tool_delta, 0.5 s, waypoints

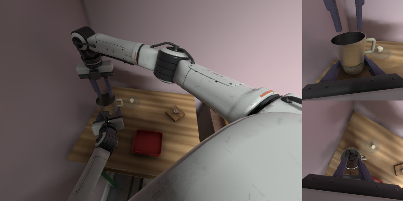R -220 412 436, 0 100 1, 98 0 18, 40. L -226 536 432, -25 40 88, 96 0 28, 85. Base. Head -35 46. Camera 561, 0 72 69, 100 0 0

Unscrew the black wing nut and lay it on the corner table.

R497493501500498503500 L498500501500499500490 B500500500 E501500
